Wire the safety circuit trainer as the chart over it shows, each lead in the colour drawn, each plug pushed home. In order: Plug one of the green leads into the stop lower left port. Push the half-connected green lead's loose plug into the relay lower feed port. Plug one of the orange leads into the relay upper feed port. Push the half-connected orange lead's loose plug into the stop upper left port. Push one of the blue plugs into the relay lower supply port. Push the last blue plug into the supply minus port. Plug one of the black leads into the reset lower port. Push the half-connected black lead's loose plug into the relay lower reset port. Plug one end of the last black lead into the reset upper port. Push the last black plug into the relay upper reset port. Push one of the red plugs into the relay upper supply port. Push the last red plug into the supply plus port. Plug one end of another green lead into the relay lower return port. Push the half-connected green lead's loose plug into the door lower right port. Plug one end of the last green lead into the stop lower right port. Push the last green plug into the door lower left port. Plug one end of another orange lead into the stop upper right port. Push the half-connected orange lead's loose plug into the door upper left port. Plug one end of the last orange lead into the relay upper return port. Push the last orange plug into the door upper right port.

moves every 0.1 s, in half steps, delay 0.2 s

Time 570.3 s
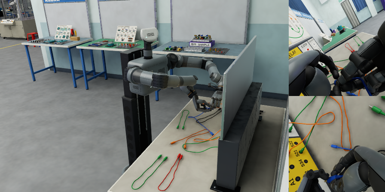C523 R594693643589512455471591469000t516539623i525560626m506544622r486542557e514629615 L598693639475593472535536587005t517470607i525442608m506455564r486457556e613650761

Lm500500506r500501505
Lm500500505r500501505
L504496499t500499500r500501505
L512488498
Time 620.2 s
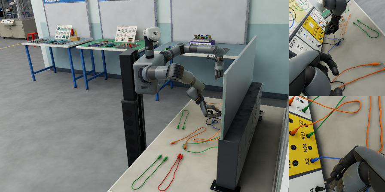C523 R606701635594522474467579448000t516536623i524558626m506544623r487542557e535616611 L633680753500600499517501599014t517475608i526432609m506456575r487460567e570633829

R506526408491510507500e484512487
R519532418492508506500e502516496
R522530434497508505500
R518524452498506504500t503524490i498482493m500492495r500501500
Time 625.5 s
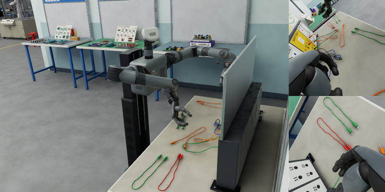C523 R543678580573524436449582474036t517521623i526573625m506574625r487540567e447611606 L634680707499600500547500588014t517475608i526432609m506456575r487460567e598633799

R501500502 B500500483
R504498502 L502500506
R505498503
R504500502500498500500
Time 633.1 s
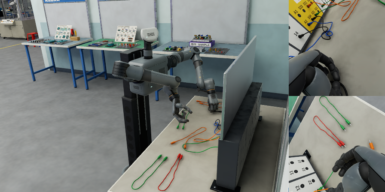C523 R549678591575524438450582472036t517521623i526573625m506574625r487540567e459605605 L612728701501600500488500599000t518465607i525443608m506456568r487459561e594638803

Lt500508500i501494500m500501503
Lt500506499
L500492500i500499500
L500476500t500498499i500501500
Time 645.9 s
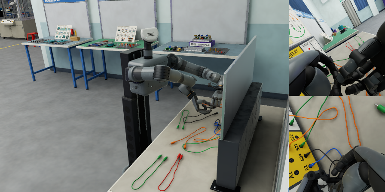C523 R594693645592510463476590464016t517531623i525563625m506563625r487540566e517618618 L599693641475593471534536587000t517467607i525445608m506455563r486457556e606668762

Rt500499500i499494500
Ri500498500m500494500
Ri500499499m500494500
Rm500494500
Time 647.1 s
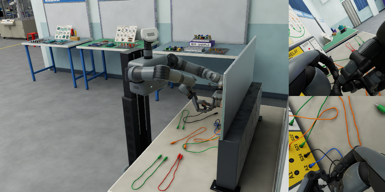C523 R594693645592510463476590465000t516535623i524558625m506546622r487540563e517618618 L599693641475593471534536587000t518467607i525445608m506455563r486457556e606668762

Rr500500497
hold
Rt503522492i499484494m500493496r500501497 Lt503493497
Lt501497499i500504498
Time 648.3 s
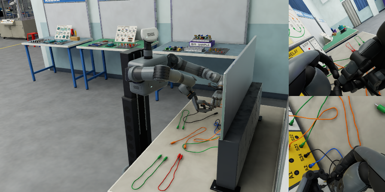C523 R594693645592510463476590464000t516536623i524557626m506545622r487542557e517618618 L599693641475593471534536587007t517472608i525440608m506455564r486457557e606668762

Lt500498500m500500506
L502498499m500499504r500500504
L504496499
L514486499m500500502
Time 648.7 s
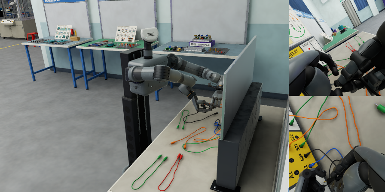C523 R594693645592510463476590464000t516536623i524557626m506545622r487542557e517618618 L599693641475593471534536587014t517476607i526433608m506457573r487460565e606668762

L525476503502498499500m500500501
R501498502 L537474524506496498500
R504500499498500501500 L544478552509492495500
R522502495495500507500 L548482579511488494500
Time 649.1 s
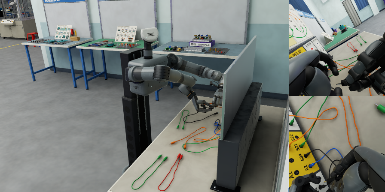C523 R594693645592510463476590464000t516536623i524557626m506545622r487542557e517618618 L602690641476593471533536587013t517475607i526433609m506456575r487460566e607667761

R544504491492498512500 L548486595512488493500
R566504486487498516500e533504532 L550486601515486493500
R578506482482498519500 L550488598517486492500
R583508480482498522500t504524491i499482493m500492496r500501499 L550488598517486492500e483440572
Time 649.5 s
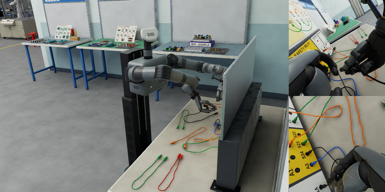C523 R601694643592514463471587460000t516536623i524557626m506545622r487542557e519619620 L614686659483596478527526593014t517475607i526433609m506456575r487460566e607661773

R583508480482498522500t504527489i498481492m500491495 L551488600515486490500
R572506484485498520500t505530486i498479491m500489493 L550486598514488492500
R557506488487498516500t505532486i498478491m500488493 L548486599515488493500
R534504491492498509500 L548486599515486493500
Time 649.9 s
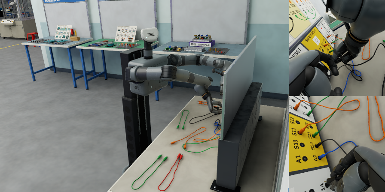C523 R619696639589524462458575449000t516536623i524557626m506545623r486543556e528622629 L625683680492599487518514597014t517475607i526433609m506456575r487460566e603649790

R513502494 L550488598517486492500
Rt505530486i498477491 L541490580512488493500
Rt504524491i498481493m500493496 L529492559509492495500
Rt504523491 L516496533506496498500
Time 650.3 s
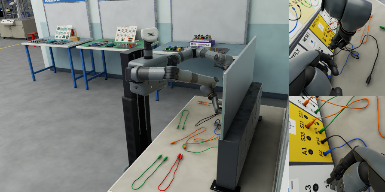C523 R625697637588527461454570445000t516537623i524558626m506544623r486543556e532626634 L636681701498600497509503600014t517475607i526433609m506456575r487460566e596635801

L507498512
hold
hold
hold
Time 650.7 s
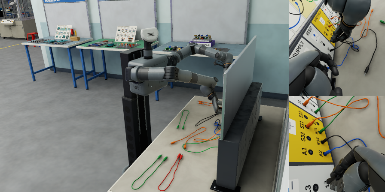C523 R625697637588527462455570445000t516536623i524558627m506544623r486543556e532626634 L639680707499600500506500600014t517475607i526433608m506456575r487460566e592628804

L498500501
hold
R498498501
hold
hold
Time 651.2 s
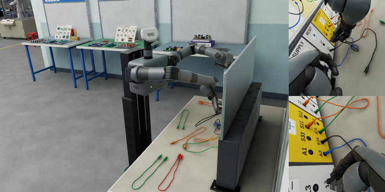C523 R625697637588527462455570445000t516536623i524558627m506544623r486543556e532626634 L639680707499600500506500600014t517475607i526433609m506456575r487460566e592628804

hold
hold
hold
hold
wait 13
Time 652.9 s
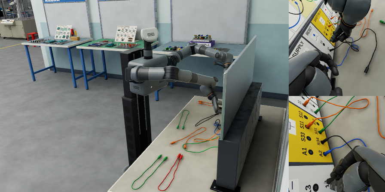C523 R625697637588527462455570445000t516536623i524558627m506544623r486543556e532626634 L639680707499600500506500600014t517475607i526433609m506456575r487460566e592628804

hold
R513500494
R530502489500502503500
R536504487
R534502485501500502500
R527502486
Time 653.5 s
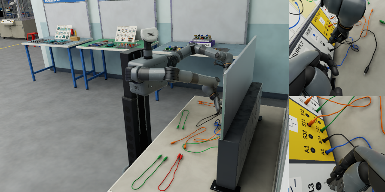C523 R628697636588528461454570446000t516536623i524558627m506544623r486543556e533627636 L639680707499600500506500600014t517475607i526433608m506456575r487460566e592628804

R522500485
R520498487t504524491
R523498484t504527489i498479492m500491494
R523500484t505530487i498477491m500490493
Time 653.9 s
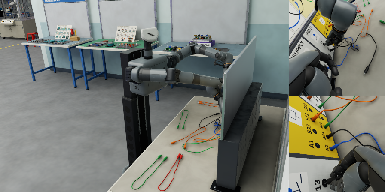C523 R634697633588529461453570446000t515536623i524558627m506544623r486543556e534630638 L639680707499600500506500600014t517475607i526433609m506456575r487460566e592628804

R526500482t506532485i498476490m500488492
hold
Rt506532485m500489493
hold
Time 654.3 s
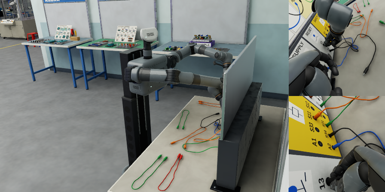C523 R637697632587529461453570446000t515537623i524557627m506544622r486543556e535632640 L638680708500600500506500600014t517475607i526433609m506456575r487460566e592628804

hold
R513502487t505528488i498479492m500492495r500499501 L498516484502484499500
R510502490t503510496i500494497m500508501r500498504 L489532470502468499500
R505502493t502490500i501509499m500520503r500498507 L482552458501456502500
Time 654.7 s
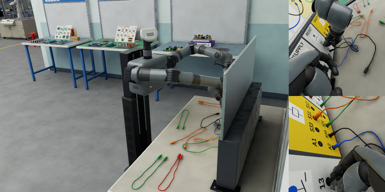C523 R636697632588529461453570446000t515537623i524557627m506544622r486543556e535632640 L638680707500600500505500600014t517475607i526433608m506456575r487460566e592628804

R501502494t501482501i501514499m500530504 L477568452500450500500e509516495
R491502502t502481501i501514499m500526502r500499507 L473582450499450498500
R480500511t501489500i501510499m500512499r500499507 L468592454499452498500
R465496520t500497500i500503499r500500506 L468602456499454498500
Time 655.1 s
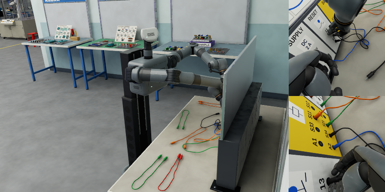C523 R637697632588529461453570446025t516526624i525567626m506567626r487541563e535632639 L634692699499600502472498596014t517475607i526433608m506456575r487460566e593627803

R450492530t500501500r500500504 L472604461498458497500
R437484530m500499500r500500501 L479586468498468497500
R427468520502502499500r500500498 L487556480499480498500
R418458496503506498500r500500497 L491528489499490498500
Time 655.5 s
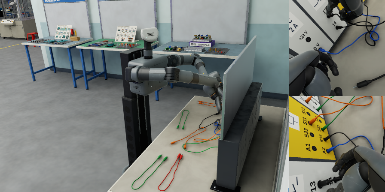C523 R630697636588528461454570446038t517519624i526573625m506574624r487540569e533628636 L629711691499600501445499584014t517475607i526433608m506456575r487460566e596651799

R409464465503510498500 L495510497
R406474442505514496500
R404480431506514495500
R403482429505514496500
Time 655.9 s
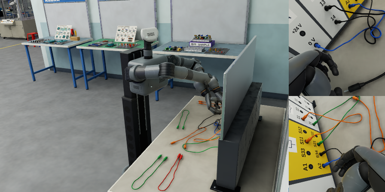C523 R612690635587528459453572448036t517520624i526573625m506573625r487540567e525618627 L627718689499600500438500578014t517475607i526433608m506456575r487460566e595661797

R400482429503514495500e416464449
R400482429505514493500e411466456
R400480429506516495500
R403480429505516496500
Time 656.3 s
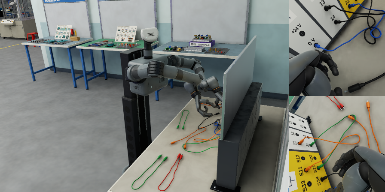C523 R589685619583526451451576457036t517520624i526573625m506573625r487540567e508610614 L627718688499600500438500578014t517475607i526433608m506456575r487460566e595661797

R402482428505514496500
R402482428505514496500
R401480430503514495500e379490489
R413482439503512495500e389494499
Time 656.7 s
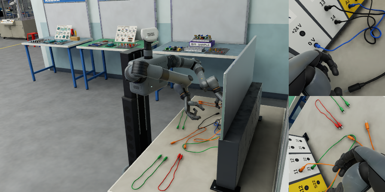C523 R567681604579525444450579465036t517520624i526573625m506573625r487540567e486606606 L627718689499600500438500578014t517475607i526433608m506456575r487460566e595661797

R434486453503510498500
R458492470502508499500
R482498487
hold
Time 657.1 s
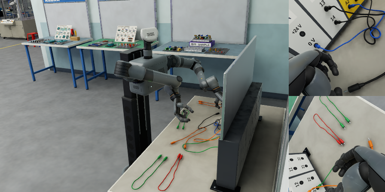C523 R550678592575524438450582471036t517520624i526573625m506573625r487540567e462605605 L627718689500600500438500578014t517475607i526433608m506456575r487460566e595660797

hold
hold
hold
hold
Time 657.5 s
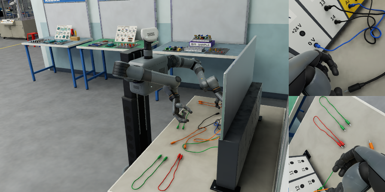C523 R549678591574524438450582472036t517520624i526573625m506573625r487540567e459605605 L627718689499600500438500578014t517475607i526433608m506456575r487460566e595661797

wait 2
L485524504500486500500
L474546506502476499500
L477550503502482499500
L490540500500492500500
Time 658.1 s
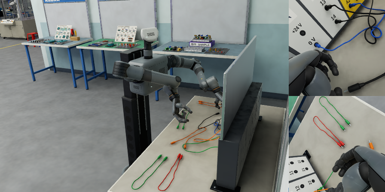C523 R549678591574524438449582472036t517520624i526573625m506573625r487540567e459605605 L626720689499600500435500576014t517475607i526433608m506456575r487460566e594662797

L498524501
L498510501
Li500499501
Lt500501501
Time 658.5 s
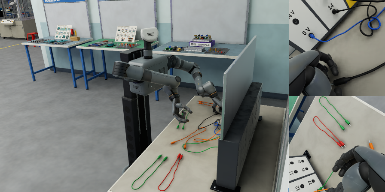C523 R549678591574524438450582472036t517520624i526573625m506573625r487540567e459605605 L623728689500600500428500570013t517475607i526433608m506456575r487460566e592669796

Lt500498501i500501501
Lt500496501i500504501
hold
Li500504501
Lt500498500i500504500
Li500504500
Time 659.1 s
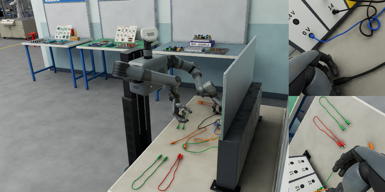C523 R549678591574524438450582472036t517520624i526573625m506573625r487540567e459605605 L623728689500600500428500570009t517472607i526436608m506456575r487460566e592669796

Lt500498500i500504500
Lt500498501i500504501
Lt500497501i500504501
Li500504501
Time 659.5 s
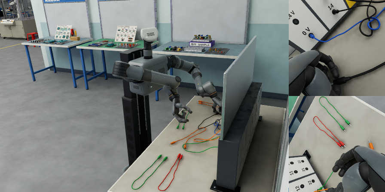C523 R549678591574524438450582472036t517520624i526573625m506573625r487540567e459605605 L623728689500600500428500570005t517470607i525440608m506456575r487460566e592669796

Lt500500499i500501500
Lt501497498i500503498m500500498r500500498
Lt501493497i500506496m500500497r500500497
Lt501492497m500500497
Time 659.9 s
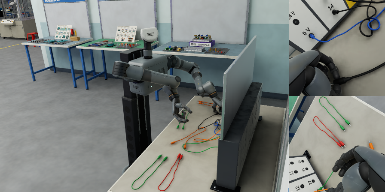C523 R549678591574524438450582472036t517520624i526573625m506573625r487540567e459605605 L623728689500600500428500570002t517468607i525443609m506456575r487460566e592669796

R502500503 L500504503t501491498i500507497m500500497r500500497
R508502517502496499500 L500494503t501492498m500500497r500500497
R516506533503494498500 L500482500502502499500m500500497
R528508554503490498500 L496460488500508500500t502492497i500508496m500500497r500500497
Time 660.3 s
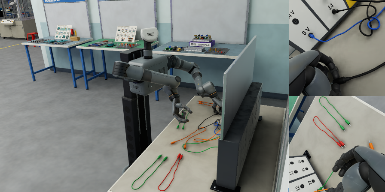C523 R549678591574524438450582472036t517520624i526573625m506573625r487540567e459605605 L623728689500600500428500570000t517467606i525444607m506456572r487460564e592669796

R537510573503488495500e558494500 L487440474500518500500
R539512581505488493500e567494501 L480428455500532500500i499509496m500500497r500499497
R540512583505486493500e568498502 L470422437500544500500
R539512581506486495500e568502505 L464422426498550501500m500500497r500499498
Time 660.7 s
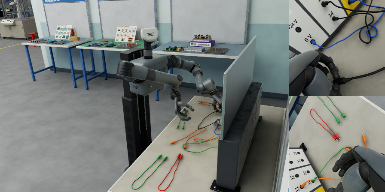C523 R555679602579524443453583470036t517520624i526573625m506573625r487540567e467605604 L622720687500600500433500574000t517466607i525444608m506456568r487460560e594666795

R538514580505486496500e572504510 L461426421496554501500
R538514580505486496500e571506512 L460434417493558501500
R541512580505486493500e570510514 L460442414490560503500m500499499r500498499
R541512580505486493500e569514516 L460454414482562507500
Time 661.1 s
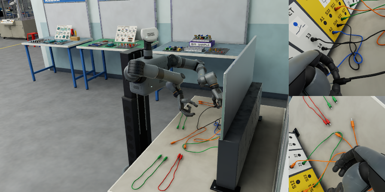C523 R564682620585522452460586469036t517520624i526573625m506573625r487540567e482605606 L614704672500600499463501593000t516466607i525445608m506456564r487459557e602661786

R541512580505486493500e567512520 L460466417476560509500
R538512580506486495500e564512526 L463480422468556515500
R539514571505486496500 L468490431468550521500
R547518549503490498500 L476496447471538521500
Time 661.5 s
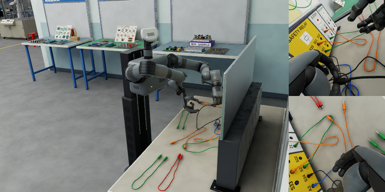C523 R573684637590520461467589468036t517520624i526573625m506573625r487540567e498607609 L605694654495599489507512599000t516466607i525445609m506455564r486457556e607661772

R550522521502494499500 L485498466478524515500
R542520502502496499500 L493502482488512507500
R531514494 L498502494495504504500
R516506495
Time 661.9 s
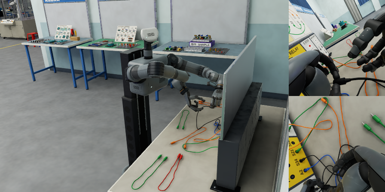C523 R583688648593519467471590468036t517520624i526573625m506573625r487540567e509612614 L599692642477594473532533589000t516467607i525445609m506455564r486457556e607667762

R504502499 L498498501
hold
L500500500
hold
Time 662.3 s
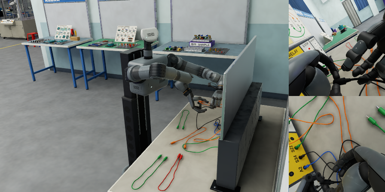C523 R587690647593518468471590468036t517520624i526573625m506573625r487540567e511614615 L599692641475593472533536587000t516466607i525445609m506455564r486457556e606668762

hold
L500502500
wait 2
L500500500
hold
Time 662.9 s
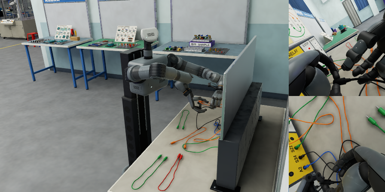C523 R587690647593518468471590469036t517520624i526573625m506573625r487540567e511614615 L599693641475593472533536587000t516466607i525445609m506455564r486457556e606668762

hold
R513506494498506497500t500506500i500495500m500495500
R530512489495512494500
R537514489495514494500i500495500m500495500
R535512490495512494500i500499500m500499500
R521508494t500507498i500496499m500497499r500500498
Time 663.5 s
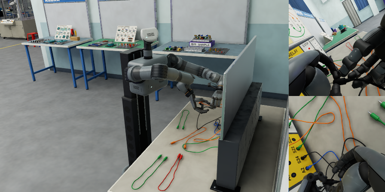C523 R591692646592515463472591468027t517525624i525569625m506569625r487540567e514616616 L599693641475593472533536587000t516466607i525445609m506455564r486457556e606668762

R506502498499502498500t500501500i500499500m500499500r500500499
Rt500505498i500497499m500497499r500500499
Rt500498501i500500501m500500501r500500501
Rt500502500i500499500m500499500
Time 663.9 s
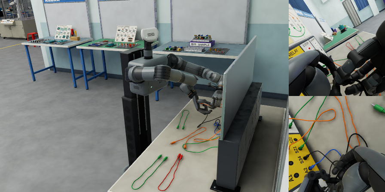C523 R595693644590512459473590467021t517529623i525566624m506567624r487540566e518618618 L599693641475593472533536587000t516466607i525445609m506455564r486457556e606668762

Rt500499501i500499500m500498500
Rt500503500i500495500m500495500
Rt500503500
Rt500504500i500496500m500496500
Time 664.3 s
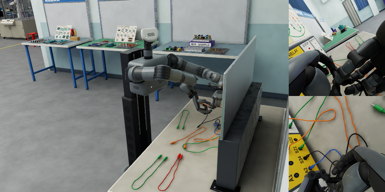C523 R595693644590512459473590467019t517530623i525565624m506565624r487540566e518618618 L599693641475593472533536587000t516466607i525445609m506455564r486457556e606668762

Rt500503500i499495500m500495500 Lt504491497
Rt500498500i500495500m500495500
Ri500495500m500495500
Ri500500499m500495500
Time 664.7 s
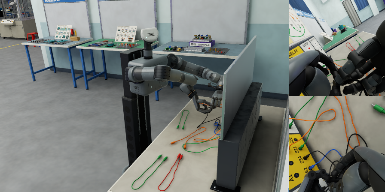C523 R595693644590512459473591467010t517532624i525559625m506559625r487540567e517618618 L599693641475593472533536587000t517467607i525445609m506455564r486457556e606668762

Rm500495500
Rm500495500
Rm500495500 L500500500
Rt500504500m500498499
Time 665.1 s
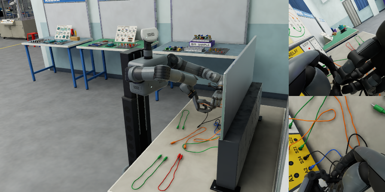C523 R595693644590512459473590467009t517530623i525559624m506553625r487540567e517618618 L599693641475593472533536587000t517467607i525445609m506455564r486457556e606668762

Rt501516496i499493498m500493496r500500498
Rt503527490i499487496m500488492r500500497
Rt504531486i499484494m500485491
Rr500500497
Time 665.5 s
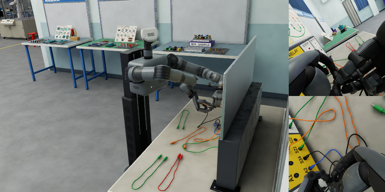C523 R595693644590512459473590467004t517534623i525558624m506550624r487540566e517618618 L599692641475593472533536587000t517466607i525444609m506455564r486457556e606668762

Rm500491495r500500497
Ri499482493
Rt504528487r500500497
hold
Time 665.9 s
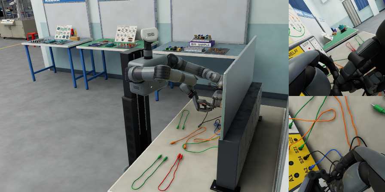C523 R595693644590512459473590467000t516537622i525559625m506543621r487541562e517618618 L599693641475593472533536587000t517467608i525444609m506455564r486457556e606668762

hold
Ri498481493m500491495r500501497
hold
R502502499
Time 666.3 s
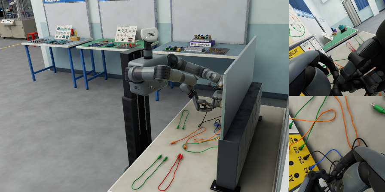C523 R595693644590512459473590467000t516537622i525559625m506543621r487541560e518618618 L599693641475593472533536587000t517467608i525444609m506455564r486457556e606668762

hold
Rt505529487i498481492m500491494r500501499
hold
hold
Lt502494497i500506496
